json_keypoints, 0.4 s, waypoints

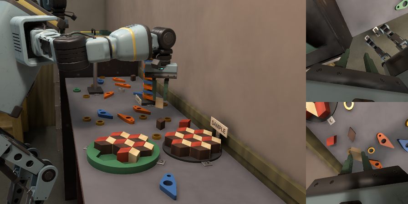R 322 -660 97, 1 -1 -100, -74 67 -1, 26. L 326 140 201, 0 0 -100, -87 -49 -1, 43. Base. Camera -400 -1413 401, 65 70 -30, 75 -66 5
{"right": {"points": [321.1, -659.3, 217.4, 338.9, -675.5, 97.6, 304.7, -644.5, 97.2]}, "left": {"points": [325.4, 139.2, 321.2, 298.4, 124.2, 201.0, 353.3, 155.4, 201.4]}, "base": [0.0, 0.0, 0.000]}

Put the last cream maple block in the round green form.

{"right": {"points": [176.7, -730.9, 214.3, 191.1, -747.6, 94.4, 162.2, -715.6, 94.2]}, "left": {"points": [325.6, 139.3, 320.5, 298.5, 124.3, 200.3, 353.4, 155.5, 200.7]}, "base": [-0.1, 0.0, 0.000]}
